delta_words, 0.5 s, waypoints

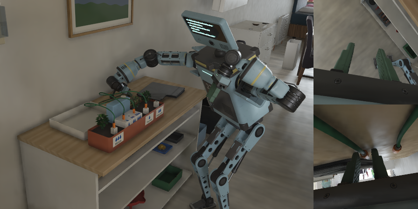R -151 890 2206, 49 63 60, -78 0 63, 22. L 281 566 1421, -37 93 -2, -8 -1 100, 43. Base. Camera 905, 2 40 92, 100 -5 0

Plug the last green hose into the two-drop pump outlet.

R right 1 up 7 near 2 tipaway 0 close 22 L right 0 ccw 1 B500500500
